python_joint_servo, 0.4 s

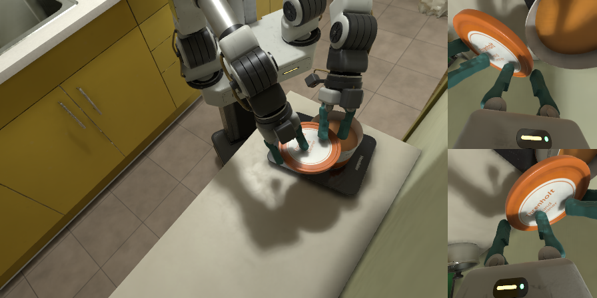R joints 2 6 5 105 13 47 -1, 499 -121 175, 37 19 -91, 0 98 21, 43. L joints 8 9 30 108 13 28 0, 502 -21 175, 49 -38 -78, 26 92 -29, 28. Torso joints 602. Camera 745 -293 674, -53 8 -84, 38 91 -15
right.servo_j([0.031, 0.103, 0.093, 1.840, 0.222, 0.814, -0.025])
right.gripper.move(0.043)
left.servo_j([0.134, 0.153, 0.522, 1.882, 0.232, 0.490, 0.007])
left.gripper.move(0.028)
torso.move(0.602)

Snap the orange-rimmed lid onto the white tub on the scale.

right.servo_j([-0.097, 0.081, 0.180, 1.850, 0.138, 0.800, 0.172])
right.gripper.move(0.042)
left.servo_j([0.301, -0.042, 0.468, 2.064, 0.544, 0.559, -0.329])
left.gripper.move(0.027)
